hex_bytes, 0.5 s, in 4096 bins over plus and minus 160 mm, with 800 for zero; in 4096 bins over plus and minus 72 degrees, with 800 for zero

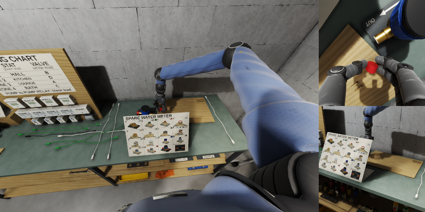R 6 772 692, -1 100 0, -71 -1 70, 21, tips 0 -23 176, 15 17 176, -15 24 178. Base. Head -16 46. Camera 827, 0 72 69, 100 0 0

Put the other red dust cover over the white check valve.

8827907E08017FE355F56800800800800800800800800800800800800800800
